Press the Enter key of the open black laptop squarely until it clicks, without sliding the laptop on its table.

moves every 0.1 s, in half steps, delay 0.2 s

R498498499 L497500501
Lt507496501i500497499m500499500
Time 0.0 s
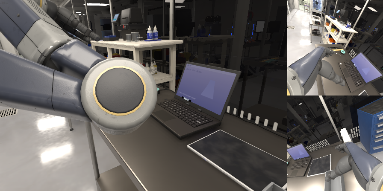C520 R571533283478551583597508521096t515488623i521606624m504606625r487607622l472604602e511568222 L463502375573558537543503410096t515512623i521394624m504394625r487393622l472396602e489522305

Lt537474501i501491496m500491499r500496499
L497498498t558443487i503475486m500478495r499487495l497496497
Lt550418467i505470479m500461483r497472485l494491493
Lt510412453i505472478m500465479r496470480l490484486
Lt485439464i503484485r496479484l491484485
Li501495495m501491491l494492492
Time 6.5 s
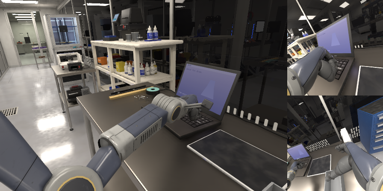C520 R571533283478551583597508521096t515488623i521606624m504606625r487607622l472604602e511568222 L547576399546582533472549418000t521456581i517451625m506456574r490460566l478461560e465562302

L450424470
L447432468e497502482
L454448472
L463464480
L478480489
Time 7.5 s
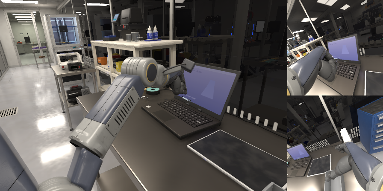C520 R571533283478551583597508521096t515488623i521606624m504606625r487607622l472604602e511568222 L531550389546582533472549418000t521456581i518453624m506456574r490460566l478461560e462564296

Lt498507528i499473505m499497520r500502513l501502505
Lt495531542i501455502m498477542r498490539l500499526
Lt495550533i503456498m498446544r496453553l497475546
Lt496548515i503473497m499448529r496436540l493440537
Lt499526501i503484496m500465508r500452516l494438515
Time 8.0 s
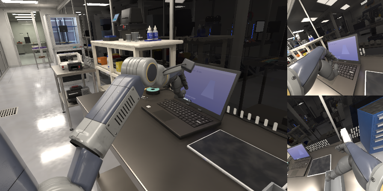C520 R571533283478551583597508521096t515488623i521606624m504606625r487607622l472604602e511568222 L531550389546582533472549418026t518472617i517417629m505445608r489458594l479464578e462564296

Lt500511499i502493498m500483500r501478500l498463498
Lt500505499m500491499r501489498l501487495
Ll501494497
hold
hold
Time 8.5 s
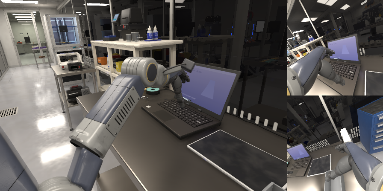C520 R571533283478551583597508521096t515488623i521606624m504606625r487607622l472604602e511568222 L531550389546582533472549418096t515512623i521395624m504395625r487396622l472399604e462564296

hold
hold
hold
hold
hold
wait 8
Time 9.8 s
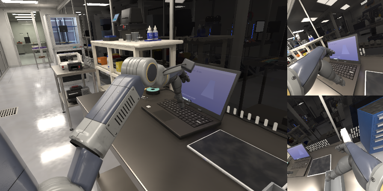C520 R571533283478551583597508521096t515488623i521606624m504606625r487607622l472604602e511568222 L531550389546582533472549418096t515512623i521395624m504394625r488393622l472396603e462564296

done
